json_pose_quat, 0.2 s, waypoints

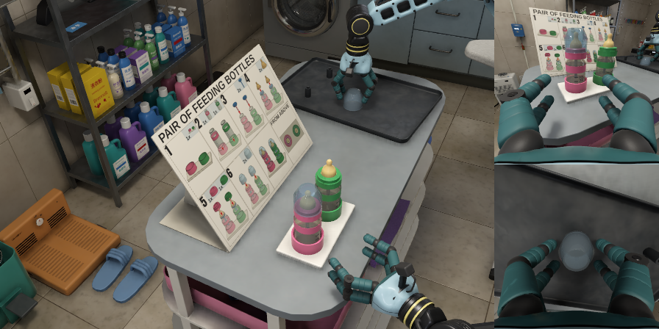R 308 -585 45, 0 0 -100, 89 -46 0, 54, tips 19 -35 131, 19 35 131, -19 35 131, -19 -35 131. L 466 22 78, 52 -86 0, -86 -52 0, 72, tips 19 44 131, 19 -44 131, -19 -44 131, -19 44 131. Base. Camera 666 613 832, -2 -77 -64, -99 9 -7
{"right": {"position": [0.308, -0.585, 0.045], "rotation": [0.001, -0.853, -0.522, -0.002], "gripper": 0.054, "thumb": [0.019, -0.035, 0.131], "index": [0.019, 0.035, 0.131], "middle": [-0.019, 0.035, 0.131], "ring": [-0.019, -0.035, 0.131]}, "left": {"position": [0.466, 0.022, 0.078], "rotation": [0.347, 0.617, -0.348, 0.614], "gripper": 0.072, "thumb": [0.019, 0.044, 0.131], "index": [0.019, -0.044, 0.131], "middle": [-0.019, -0.044, 0.131], "ring": [-0.019, 0.044, 0.131]}, "base": [0.000, 0.000, 0.000]}

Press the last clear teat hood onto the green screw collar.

{"right": {"position": [0.308, -0.585, 0.033], "rotation": [0.000, -0.853, -0.522, -0.002], "index": [0.019, 0.035, 0.132]}, "left": {"rotation": [0.348, 0.617, -0.348, 0.615], "thumb": [0.019, 0.045, 0.132], "middle": [-0.019, -0.045, 0.131]}}
